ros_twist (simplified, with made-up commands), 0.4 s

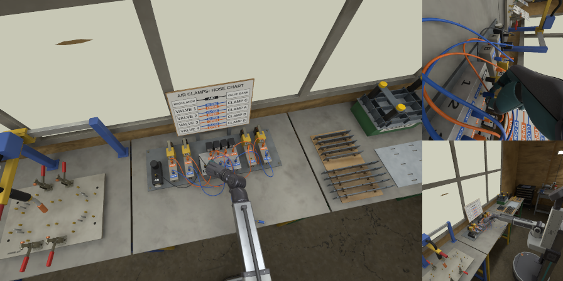R 912 29 87, 72 -17 -67, 23 97 1, 0, tips 16 39 122, 16 63 122, 7 33 74, -8 30 67, -17 30 59. Base. Camera 496 102 1165, 47 -7 -88, -19 -98 -2

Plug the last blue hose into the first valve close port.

twist: {linear: {x: -0.002, y: 0.000, z: -0.009}, angular: {x: 0.00, y: 0.00, z: 0.00}}
gripper: {position: 0.000}
thumb: {thumb_x: 0.001, thumb_y: 0.004, thumb_z: -0.002}
index: {index_x: 0.001, index_y: -0.006, index_z: -0.002}
middle: {middle_x: 0.000, middle_y: 0.000, middle_z: 0.000}
ring: {ring_x: 0.000, ring_y: 0.000, ring_z: 0.000}
little: {little_x: 0.000, little_y: 0.000, little_z: 0.000}
cmd_vel: {linear: {x: 0.000, y: 0.000}, angular: {z: 0.000}}
